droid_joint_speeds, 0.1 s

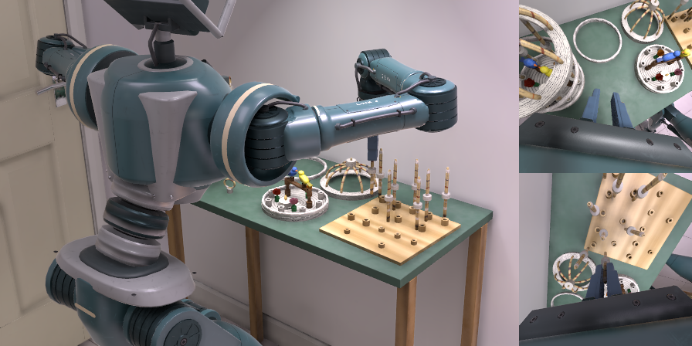R joints 95 36 -95 96 -86 88 -61, 481 -149 142, 0 0 -100, -87 -50 0, 7. L joints 91 78 -105 138 64 -51 29, 384 210 110, 43 -34 -84, -62 -79 0, 21. Torso joints 245. Base. Camera -906 -1119 864, 66 63 -41, 68 -73 -4

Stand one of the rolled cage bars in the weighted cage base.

[0.22, -0.38, 0.04, 0.16, 0.22, 0.08, 0.53, 0.93, 0.02, 0.00, 0.01, 0.01, 0.02, -0.02, 0.00, 0.81, -0.007, 0.000, 0.000, 0.00]
